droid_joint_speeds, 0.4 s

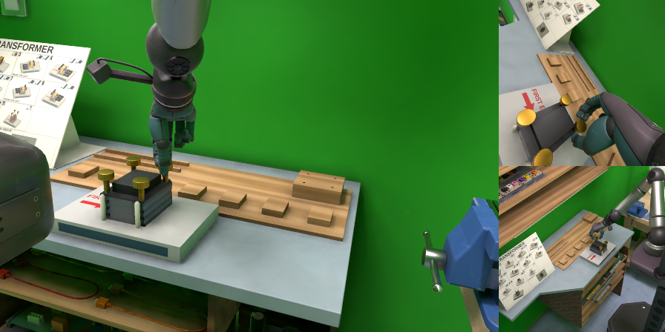R joints 49 48 45 121 31 -4 -87, 486 5 110, 1 0 -100, 85 53 0, 30, tips 15 24 124, 24 70 125, 7 70 125, -10 40 66, -21 39 59. Torso joints 827. Base. Camera -103 -341 361, 89 29 -34, 33 -94 6

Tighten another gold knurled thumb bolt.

[-0.28, 0.26, -0.16, -0.83, -0.88, 1.71, -0.84, 0.68, 0.000, 0.000, 0.000, 0.000, 0.000, 0.000, 0.000, 0.000, 0.000, 0.000, 0.000, 0.000, 0.000, 0.000, 0.000, -0.002, 0.000, 0.000, 0.000]
